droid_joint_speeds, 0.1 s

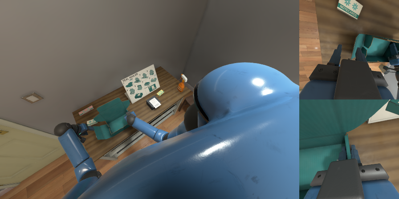R joints -23 -1 80 -28 -46 34, 531 -107 31, 65 -9 -76, -1 -99 12, 16. L joints 7 10 94 13 -98 -4, 523 220 135, 14 -20 -97, 0 -98 20, 46. Torso joints 719. Base. Camera 84 -40 908, 45 -31 -84, -57 -82 0

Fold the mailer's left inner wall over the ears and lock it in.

[0.00, 0.00, 0.00, 0.00, 0.00, 0.00, 0.89, 0.51, 0.11, -0.62, 0.61, 0.46, -0.55, 0.51, 0.000, 0.000, 0.000, 0.00]
